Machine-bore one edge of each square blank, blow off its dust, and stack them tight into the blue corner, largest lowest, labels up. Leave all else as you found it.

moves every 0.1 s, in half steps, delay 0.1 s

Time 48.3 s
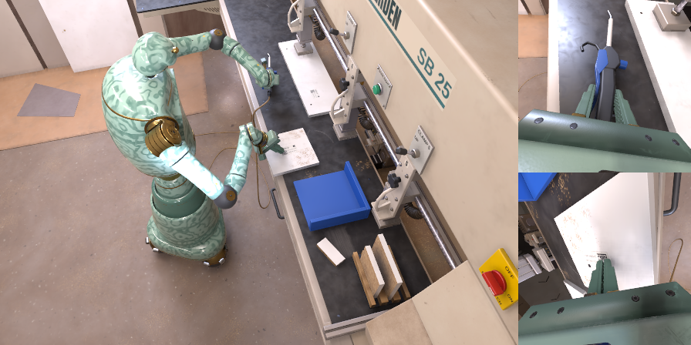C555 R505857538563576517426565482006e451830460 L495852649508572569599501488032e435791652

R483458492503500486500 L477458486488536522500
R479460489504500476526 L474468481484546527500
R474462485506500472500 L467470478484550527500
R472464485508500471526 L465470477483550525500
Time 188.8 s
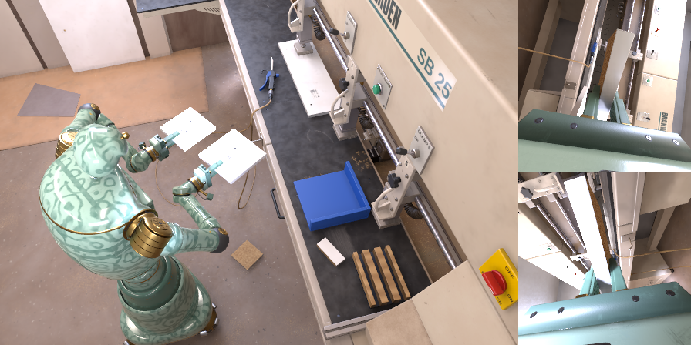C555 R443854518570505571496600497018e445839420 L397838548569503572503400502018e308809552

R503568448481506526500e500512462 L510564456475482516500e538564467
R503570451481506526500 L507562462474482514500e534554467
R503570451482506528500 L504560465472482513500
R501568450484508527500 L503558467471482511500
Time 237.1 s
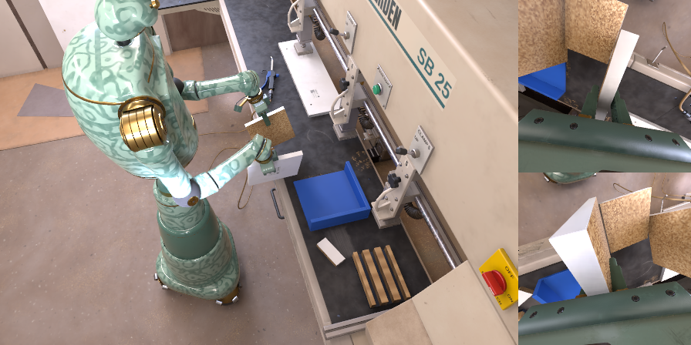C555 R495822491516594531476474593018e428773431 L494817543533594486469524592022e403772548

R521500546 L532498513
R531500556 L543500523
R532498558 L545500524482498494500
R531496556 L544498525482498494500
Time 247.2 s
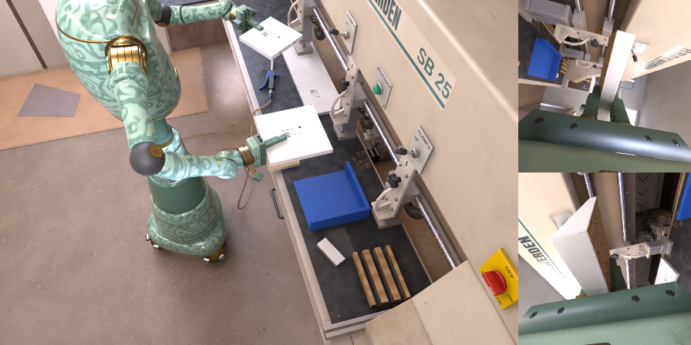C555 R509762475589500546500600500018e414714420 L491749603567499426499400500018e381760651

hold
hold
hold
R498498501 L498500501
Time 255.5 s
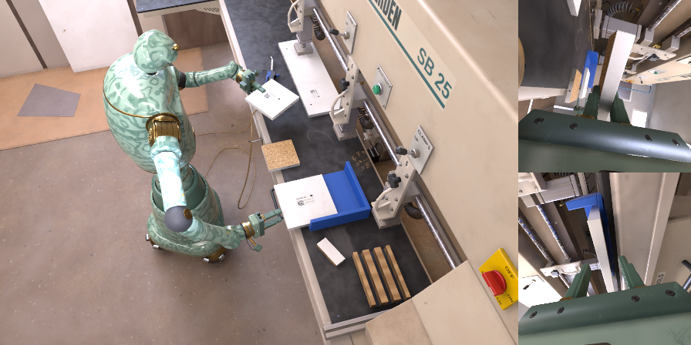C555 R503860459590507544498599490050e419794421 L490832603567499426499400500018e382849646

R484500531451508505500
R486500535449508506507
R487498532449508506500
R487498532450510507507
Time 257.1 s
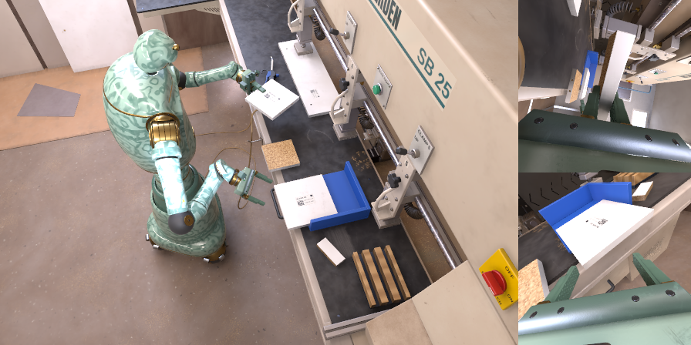C555 R492857484586544475470505405096e415820430 L490832603567499426499400500018e382849646

hold
hold
hold
R506500501
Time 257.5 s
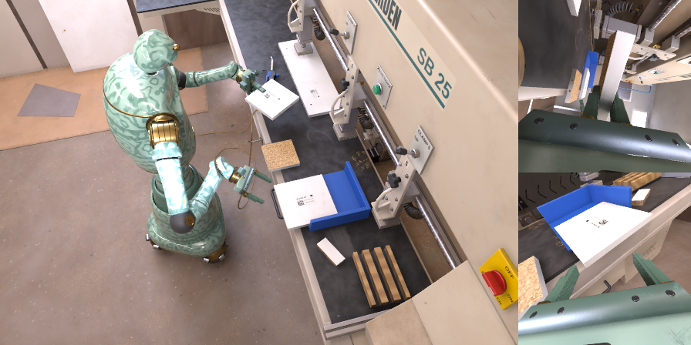C555 R492857484586543472469501405096e415824434 L490832603567499426499400500018e382849646

R532502506
R562506508500498500500
R574506508
R571504508
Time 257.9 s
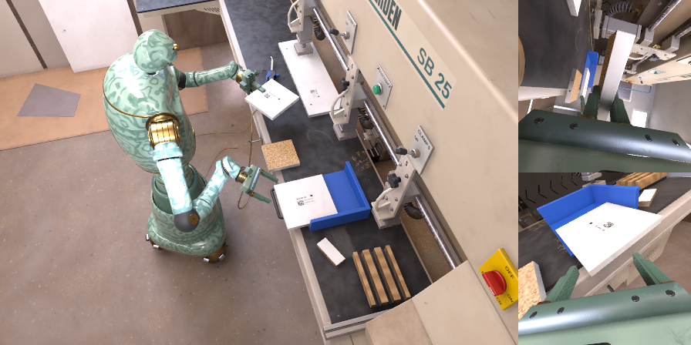C555 R502858486586543473469501405096e420827437 L491832603567499426499400500018e382849646

R563500506
R558500506
R556500507
R558500506
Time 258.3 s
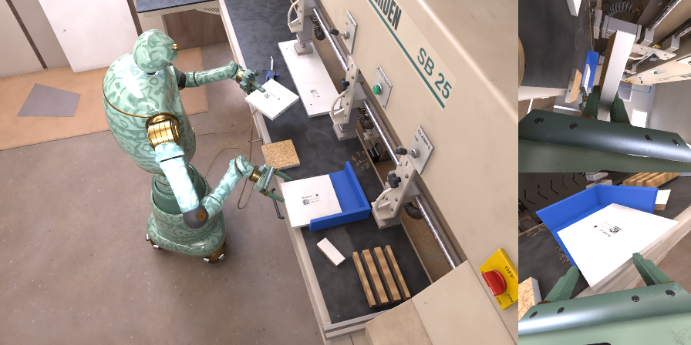C555 R515858487586543473469501405096e427829442 L490832603567499426499400500018e382849646

R558498506
R557500504
R550500504500500500500
R544500503
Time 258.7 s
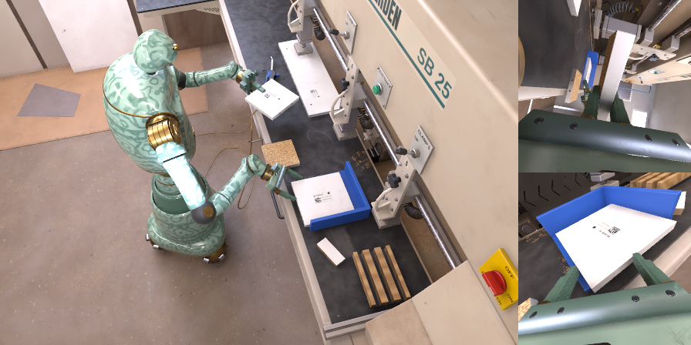C555 R526858488586543473470501405096e432830446 L490832603567499426499400500018e382849646

R535498504
R528498499
R515500498
R507502496
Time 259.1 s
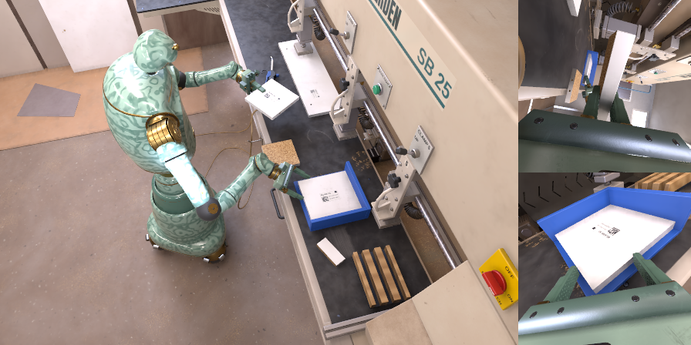C555 R532857489586542473469501405096e437830449 L490832603567499426499400500018e382849646

hold
hold
R482492513
R458480531502498499500
R440478544513494490500
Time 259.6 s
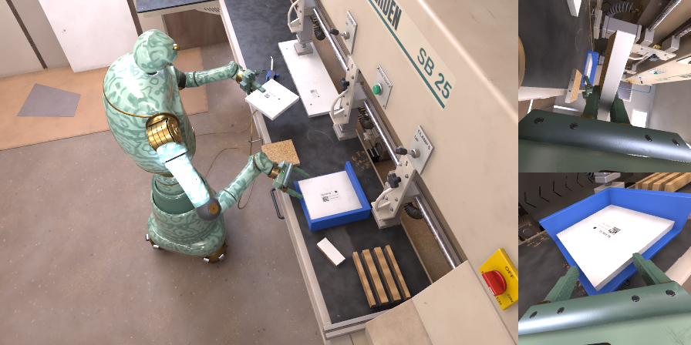C555 R529856492586543473470501405096e436831450 L491832603567499426499400500018e382849646

R437482546524492482496 L498496497
R440488547534488479500 L501496483
R441488546537486477491 L507496470
R443488545538484478500 L509496461
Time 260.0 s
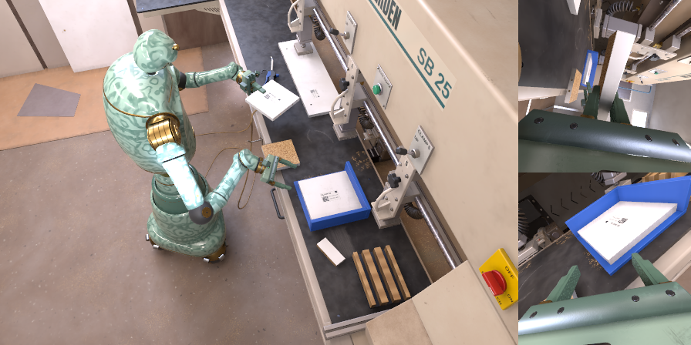C555 R517853501592536486477522405083e430833447 L491832601567499426499400500018e382849645

R448486545540482482492 L509496461
R449484543543480485500 L508496460
R454482543542480488491e475486475 L509496461
R457482541543480490500e479486478 L509496461
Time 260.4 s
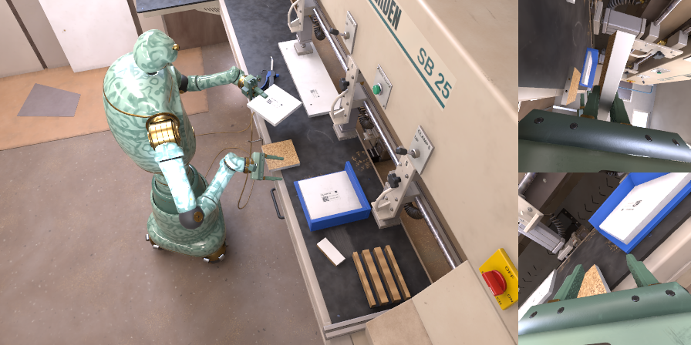C555 R506850510597525507493551414066e421832442 L493832593567499426499400500018e385850641

R458480543545480493492 L509496461
R460478542545478496500 L509496461
R463476542544476499500 L507496462
R465476543543476501500 L508498460
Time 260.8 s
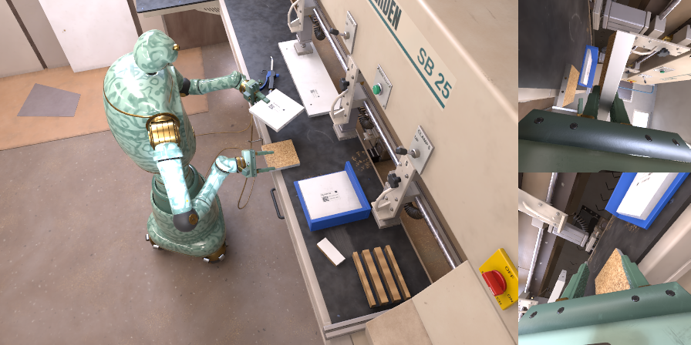C555 R498846519595515528507576435058e416829438 L495832585567499426499400500018e388851637

R467474542544476506500 L509496461
R470474542543474508500 L509496461
R470472542542472511497 L507496462
R474470542542472514497 L509498461
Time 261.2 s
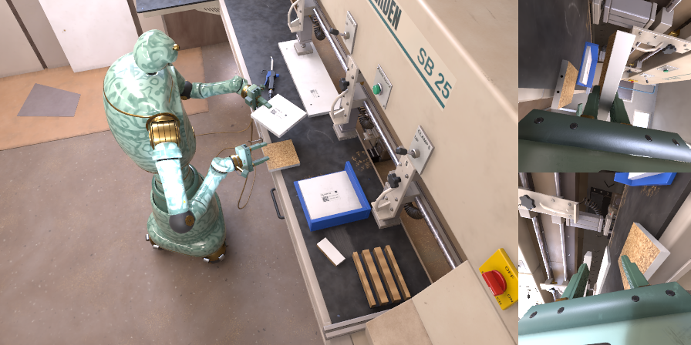C555 R491840528588507548512592464058e414828436 L498832576567500426499400500018e391852632

R475470544541472517500 L509496461e513502468
R479470542538472519500 L509496461e512502467
R479472539534472521500 L506496464e510502470
R487480525522482512500 L502496477e507500481
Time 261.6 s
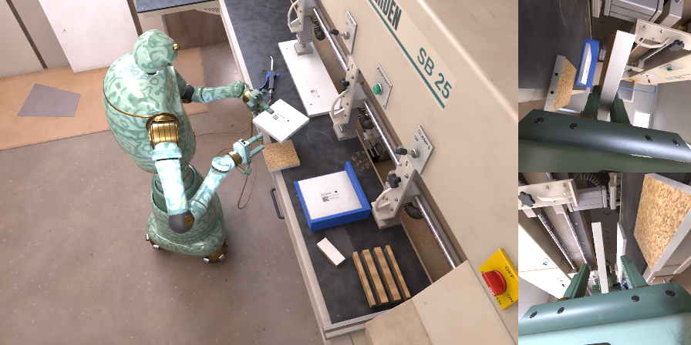C555 R486834537574501567502600497055e413827435 L500832567567500426500400500018e394853624

L500496493
hold
R500498500500500500500
R500498500
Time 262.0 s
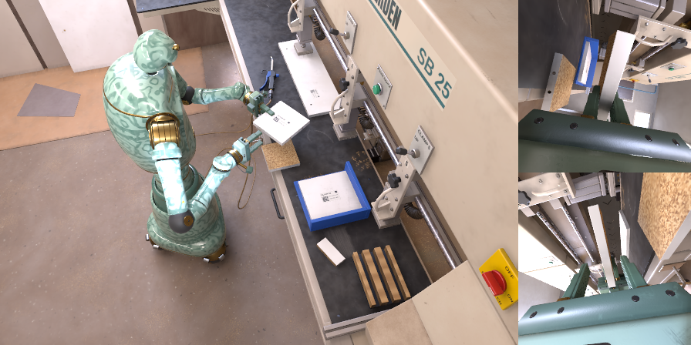C555 R486833538572500570500600501055e413827436 L500832566567500426499400500018e394853624

hold
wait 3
L502498499
hold
L499496498
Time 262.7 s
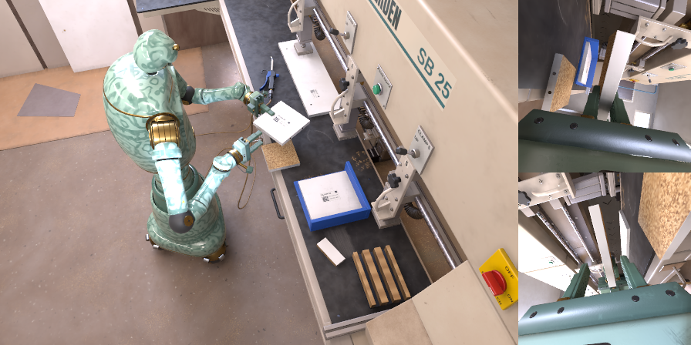C555 R486833538572500570500600501055e413827436 L500832566567500426500400500018e395852623

hold
hold
R517500515500500500497
R534500531500500500492
R542500537 L500498500497500499500
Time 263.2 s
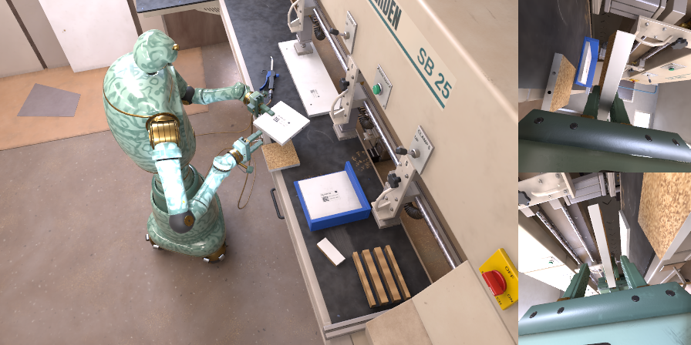C555 R488833541572499570500600501047e417830438 L500832566567500426499400500018e395853623

R538500535500500500491
R535500533
R530498529
R518498517 L498496501
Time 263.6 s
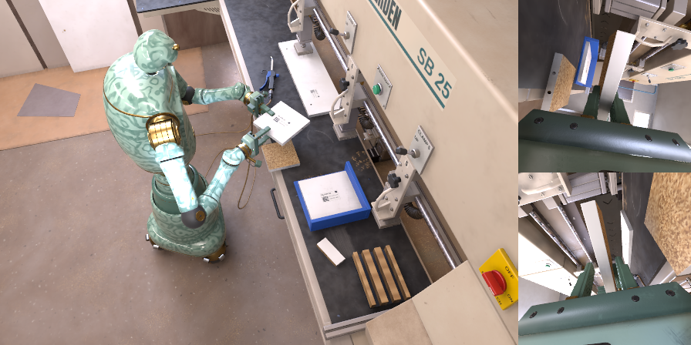C555 R496833548572499570500600501038e426833445 L500832566567500426500400500018e395853623

hold
hold
hold
R500500500500500500462
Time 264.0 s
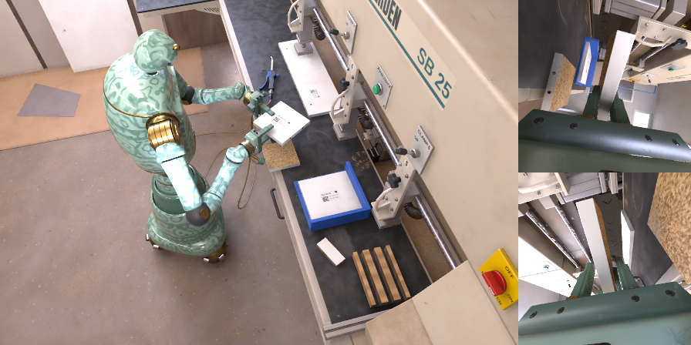C555 R498833549572499570500600501038e427833446 L500832566567499426500400501018e395853623

hold
hold
hold
hold
R498498501
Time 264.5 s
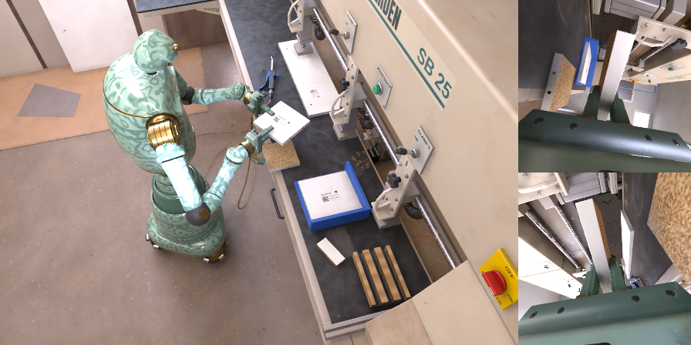C555 R498833550572500570500600501018e427833446 L500832566567499426500400501018e395853623

hold
hold
L499498498500500500538
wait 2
L498500501
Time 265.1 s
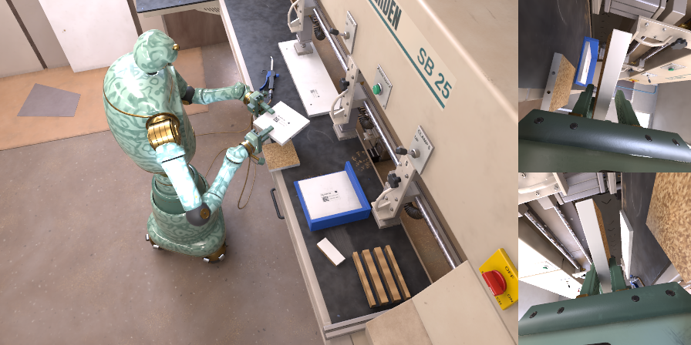C555 R498833549572500570499600500018e427833446 L500832566567500426500400500056e395852623

L487500513
L466500536
L451500554
L444498558e446502546
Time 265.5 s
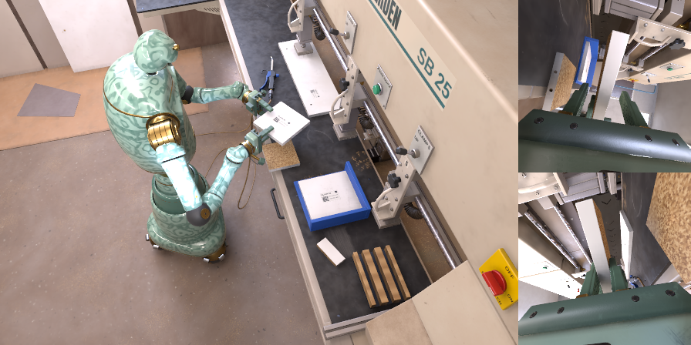C555 R498833549572500570499600500018e427833446 L496832571567500426500400500056e389853629

L457498544e457500534
L478500521e479500515
hold
hold
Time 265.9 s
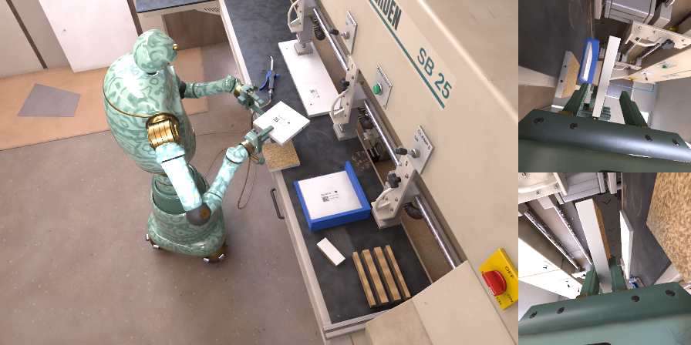C555 R498833550572500570499600500018e427833446 L489832578567499426500400500056e383853633

hold
R498470485496500500500 L506496525510502513500
R499448465490500504500 L515494550519500523503
R511452434479502508500 L518494559526498526500
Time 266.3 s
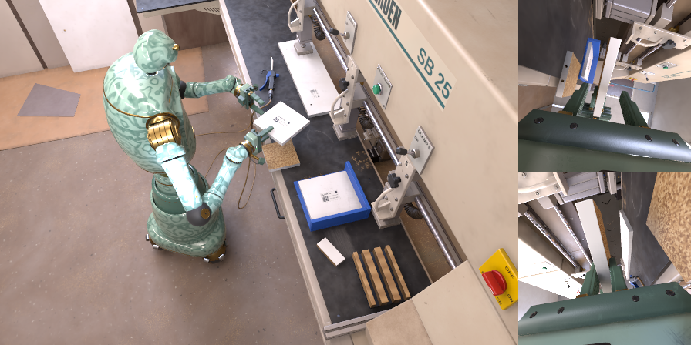C555 R497830547572503569498600497018e431826440 L490831582567507426505400496056e387850640

R520470407474506511500 L515500550528498525503
R523480389472512513500 L513500544529496524500
R523486386477514512500 L511500540531496523504
R527494384485518510500 L509500541533496522500
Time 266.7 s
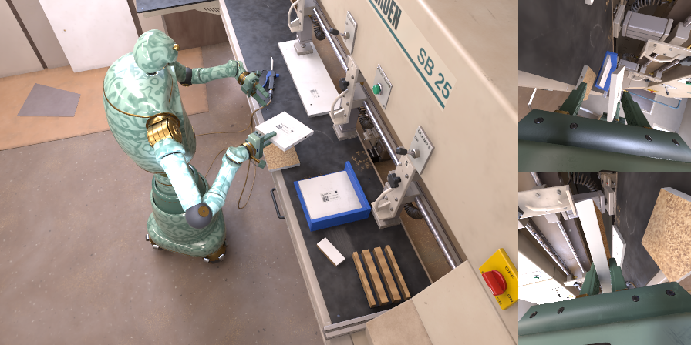C555 R500825531573521565489598481018e432805429 L493832591565530430521405479062e393844650

R528500383492522505500 L508502542530494521504
R528510383497526502500 L508504542530492521500e541458528
R529516385503528498500 L508504540529492524504e543458523
R533528387511528491500 L507504538529492524500
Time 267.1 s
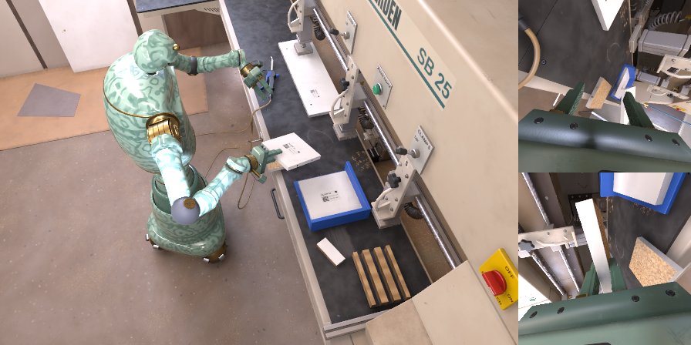C555 R506826507580531551479595476018e426783421 L495832600561554442537416460070e402835658

R535536393517528485500 L506504539528490525504
R536548400520526478500 L505506542528488525500
R537556408520526476500 L504504540526488526504
R539566419517524475500 L504506540525486525500
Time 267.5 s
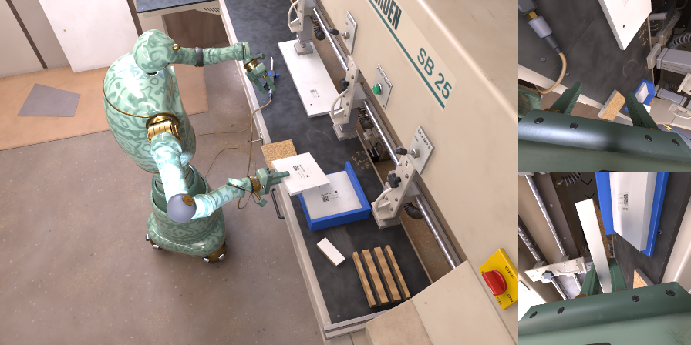C555 R514835482592515535487599492018e425784421 L497834609552577462556436447082e413823663

R539566431512522478500 L503506538524486523500
R524546459507514484500 L501504525514492515500
R508516486 L501500509506496506500
hold
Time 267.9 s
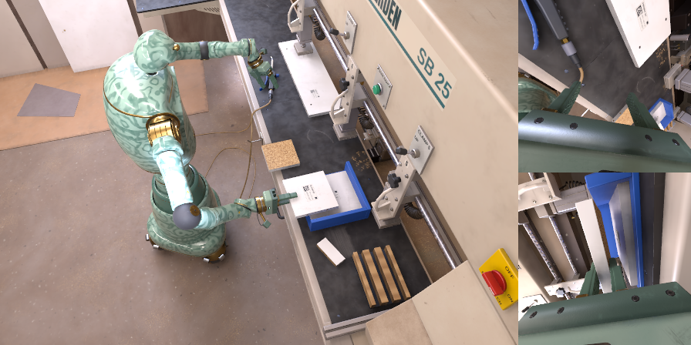C555 R521846471597501524498600500018e425797423 L498834615543587477567451444082e417817663

L497498499
R504500500 L498500501501500502503
R522514498e511522510 L498504515509494511500
R540530496e519540519 L500506531519486519500
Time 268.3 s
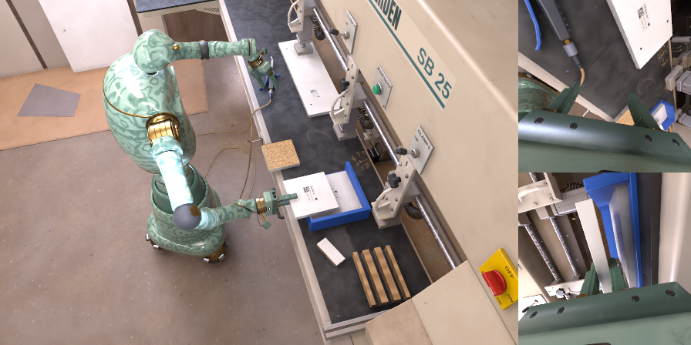C555 R522847471597501524499600500018e426799424 L497835616542588479569454444085e419816663

R539536494 L500508538524482520500
R527534495 L500508538527480521500
R510518496 L499508536528478518500
R502504499502502499510 L499506536528478515500
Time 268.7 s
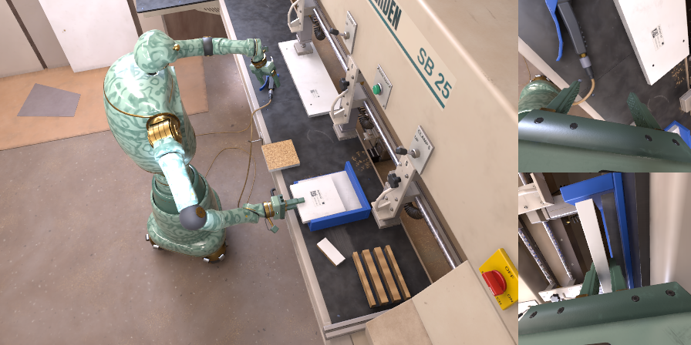C555 R529855470597501524499600500018e429806428 L498837623530595500582475448085e425808662

L498508534529478513500
L499506532529478508500
L500502519519486504500
hold
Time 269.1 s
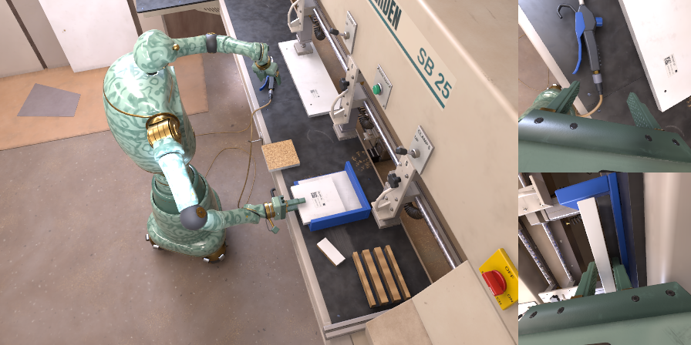C555 R529854470597501523499600501028e429807428 L498838630521595521590490457085e429804660

L498500501
hold
hold
hold
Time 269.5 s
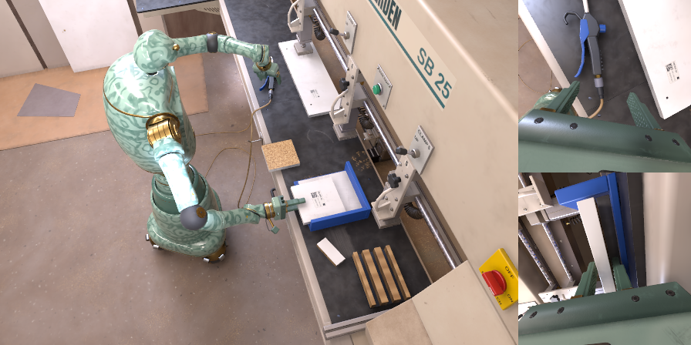C555 R529855470597500523499600501028e429807428 L498838630520595524591492459085e430803659

hold
hold
L499500498
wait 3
R462498493 L500502512513490501500
R430498490496500500510 L500506523527480502500
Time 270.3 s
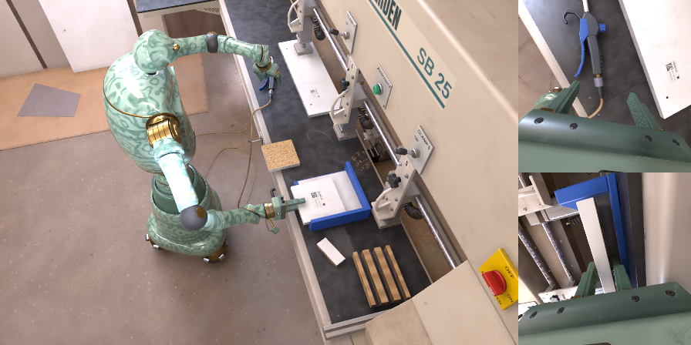C555 R529854470597500523499600501028e428805427 L498839630520595525591492459085e431803659

R439498496475502506500 L498504527533476500500
R467498507453502511509 L496502524532476499500
R483500515441502515500 L499502524533476496500e523468481
R486500518440502517510 L500502523535476495500e527458476
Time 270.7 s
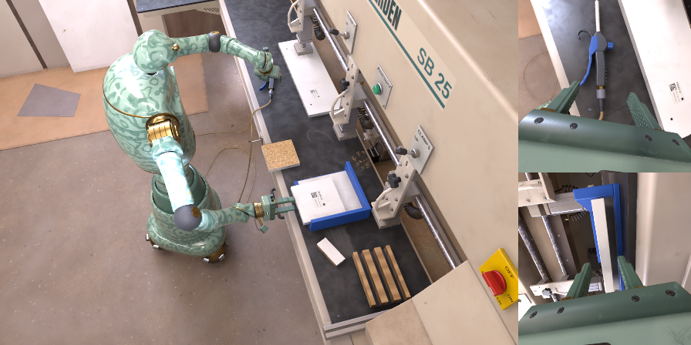C555 R518854469597511521494597478047e425797423 L498840636513586549597500475085e435798654

R486498518441504515500 L499502522535476495500e528456473
R486498518441504515510 L497500518530478495500e528460469
R486496516440502517500 L499500513520486497500e518472477
R486496516439502515510 L499498506
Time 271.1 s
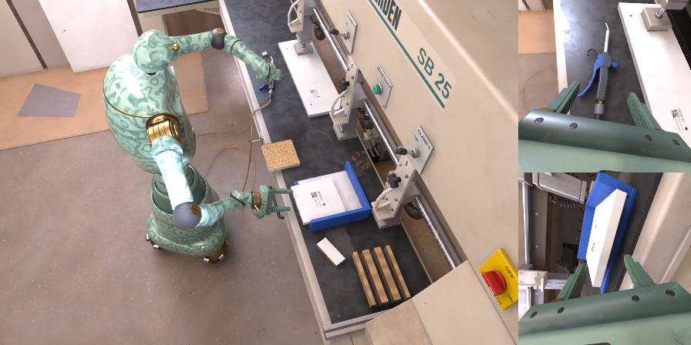C555 R515854473595529510482579441067e426794423 L498840640506572569600500491085e441790649

R485496517439504515500
R485496517440504517509
R485496514440504517500
R485494514440504517510
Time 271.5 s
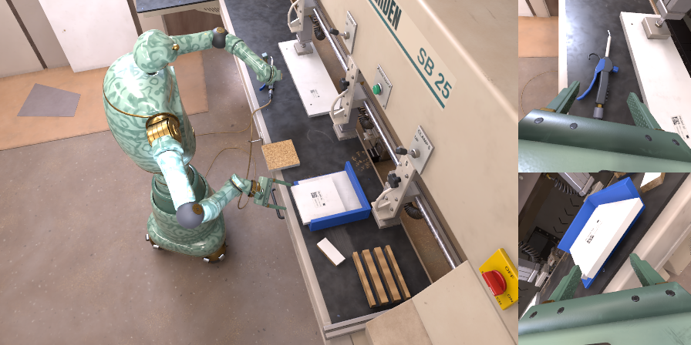C555 R512853477591540493474543414086e429799425 L498840640505571570600500492085e441790649

R483492515441504515500
R485492514446502515500
R491494508463502509500
R497498502
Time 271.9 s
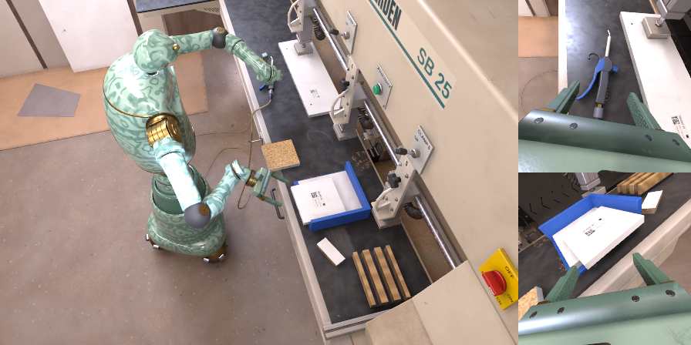C555 R509852479587543476470507405096e433806430 L498840640505571570600500492085e441790649

hold
hold
R533502503
R564506507502498499500
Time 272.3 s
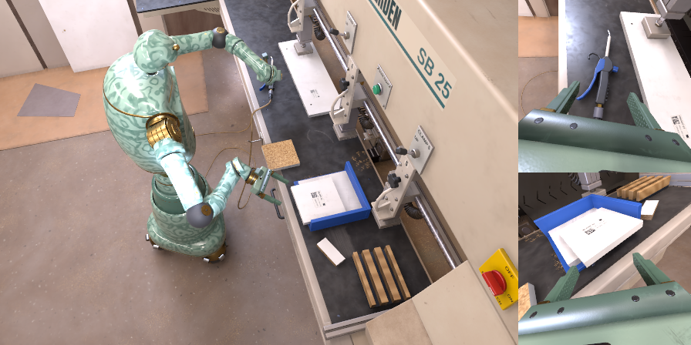C555 R509852480586543472469500405096e434809432 L498840640505571570600500492085e441790649

R576508509
R571506508e531508523
R563500506
R559498503
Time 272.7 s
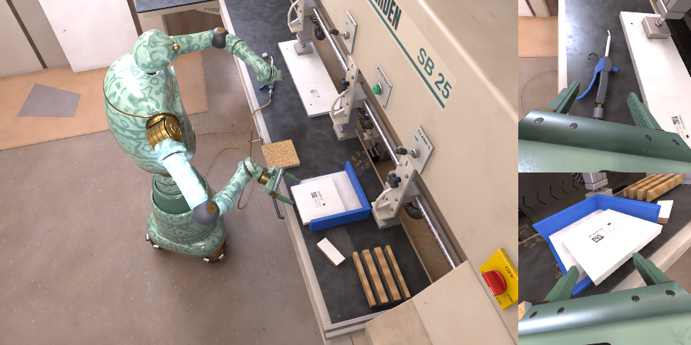C555 R523854481586543473470501405096e439812436 L498840640505571570600500492085e441790649

R557498504501500502500
R556500503
R549500503500500500500
R543498501
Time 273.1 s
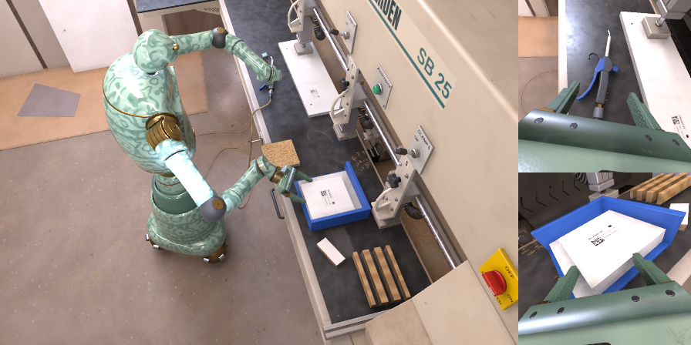C555 R536854482586543473470500405096e446814442 L498840640505571570600500492085e441790649

R534500502
R527500502
R516500499
hold
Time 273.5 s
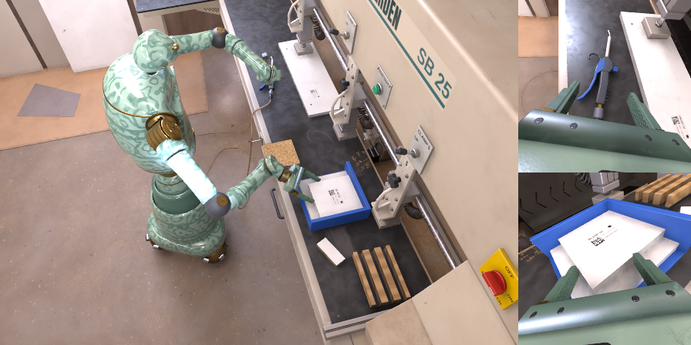C555 R543853483586543473470500405096e448814445 L497840640505571570600500492085e441790649

hold
hold
R481492514
R458480531497498499500
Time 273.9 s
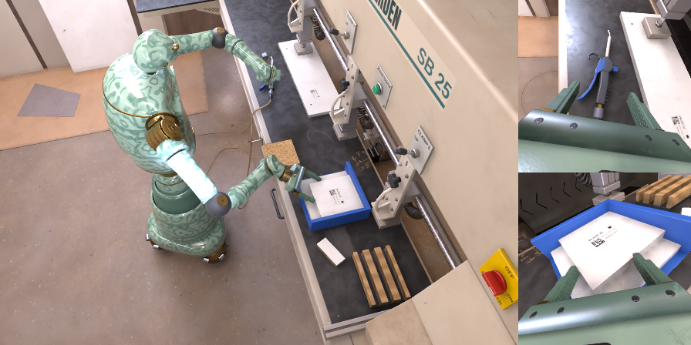C555 R542853484586543473470500405096e448814444 L498840640505571570600500492085e441790649

R437474539485486498500
R427474538467472497500
R420478538457466496500
R418480539452464495491
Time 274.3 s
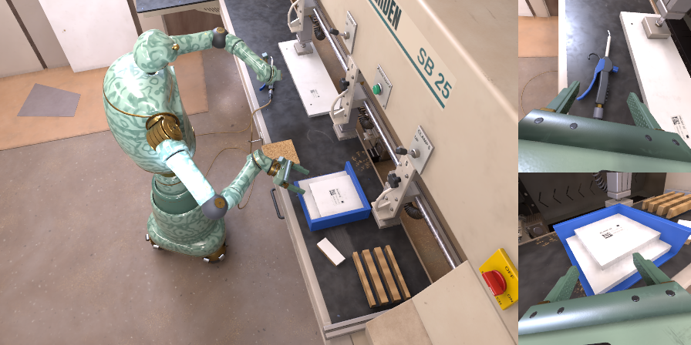C555 R529848491590538478482486403096e445814442 L498840640505571570600500492085e441790649

R417482540450464491500
R416482543449464490484
R415488546449464490500
R416492548448466488490
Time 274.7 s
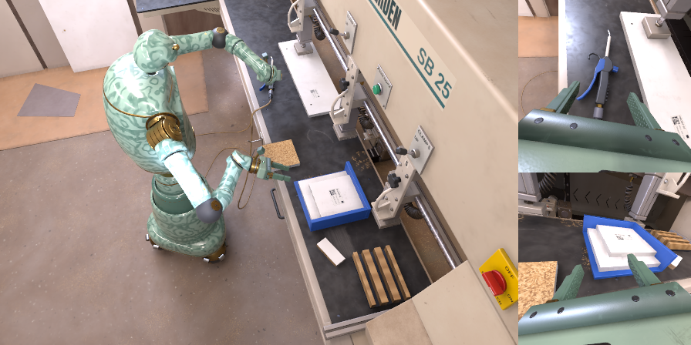C555 R510844501596525493507448415078e440812436 L498840640505571570600500492085e441790649

R420500553447468486500
R422506556446470485494e501524513
R428518559444472483500e508532524
R435528562445474480500
